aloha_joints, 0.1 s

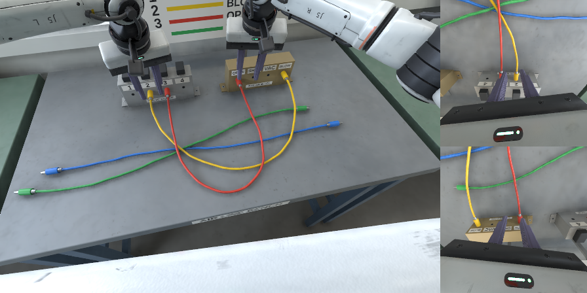R joints 80 21 -76 67 -114 87 -127, 633 -148 94, 24 -4 -97, 16 99 0, 36. L joints 94 22 -101 78 -99 77 -105, 595 124 95, 25 8 -97, -29 96 0, 36. Torso joints 393. Base. Head -7 57. Camera 139 -8 498, 54 -6 -84, -12 -99 0
[1.646, 0.378, -1.761, 1.354, -1.720, 1.352, -1.836, 0.28, 1.397, 0.367, -1.333, 1.172, -1.986, 1.514, -2.210, 0.28, 0.393, 0.000, 0.000, 0.000, -0.120, 1.000]

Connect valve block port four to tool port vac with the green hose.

[1.675, 0.473, -1.765, 1.479, -1.717, 1.404, -1.686, 0.28, 1.407, 0.399, -1.328, 1.220, -1.997, 1.568, -2.046, 0.28, 0.393, 0.000, 0.000, 0.000, -0.119, 0.998]
